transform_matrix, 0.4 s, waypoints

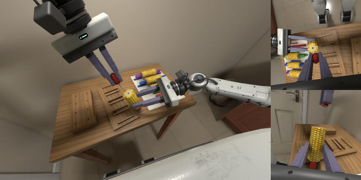R 375 -83 79, 15 93 -34, 99 -16 0, 42. L 392 -20 207, -4 -32 -95, -11 94 -31, 17. Base. Head -16 49. Camera 145 -21 422, 64 -18 -75, -27 -96 0
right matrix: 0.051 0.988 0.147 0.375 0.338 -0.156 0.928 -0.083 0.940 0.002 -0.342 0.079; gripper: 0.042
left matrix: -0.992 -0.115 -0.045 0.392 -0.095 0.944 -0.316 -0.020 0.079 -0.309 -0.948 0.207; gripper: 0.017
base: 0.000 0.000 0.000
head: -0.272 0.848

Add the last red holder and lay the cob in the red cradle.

right matrix: 0.052 0.988 0.147 0.375 0.337 -0.156 0.929 -0.083 0.940 0.001 -0.341 0.079; gripper: 0.040
left matrix: -0.992 -0.117 -0.051 0.383 -0.093 0.936 -0.340 -0.036 0.088 -0.332 -0.939 0.199; gripper: 0.000
